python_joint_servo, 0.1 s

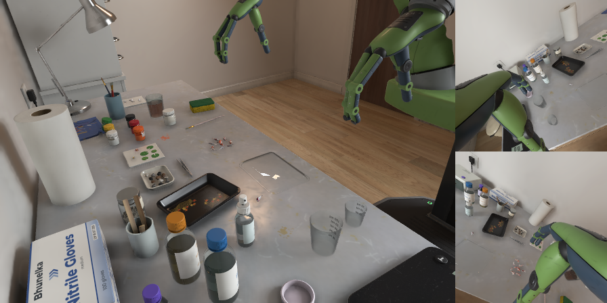R joints 5 11 -1 109 -31 23 12, 625 -345 280, 0 0 -100, 100 0 0, 118, tips 15 -28 141, 23 110 144, 6 110 144. L joints -24 22 1 114 -68 33 74, 597 72 251, 0 0 -100, -100 0 0, 118, tips 15 27 141, 23 -110 144, 6 -110 144. Torso joints 423. Camera 1056 405 464, -37 -79 -49, -88 46 -8
right.servo_j([0.084, 0.195, -0.022, 1.895, -0.544, 0.409, 0.209])
right.gripper.move(0.118)
right.move_thumb(0.015, -0.028, 0.141)
right.move_index(0.023, 0.110, 0.144)
right.move_middle(0.006, 0.110, 0.144)
left.servo_j([-0.424, 0.388, 0.012, 1.992, -1.188, 0.577, 1.293])
left.gripper.move(0.118)
left.move_thumb(0.015, 0.027, 0.141)
left.move_index(0.023, -0.110, 0.144)
left.move_middle(0.006, -0.110, 0.144)
torso.move(0.423)

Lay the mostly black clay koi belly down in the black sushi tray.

right.servo_j([0.090, 0.198, -0.015, 1.892, -0.533, 0.409, 0.192])
right.move_thumb(0.015, -0.024, 0.142)
right.move_index(0.023, 0.107, 0.144)
right.move_middle(0.006, 0.107, 0.144)
left.servo_j([-0.424, 0.389, 0.013, 1.990, -1.184, 0.578, 1.290])
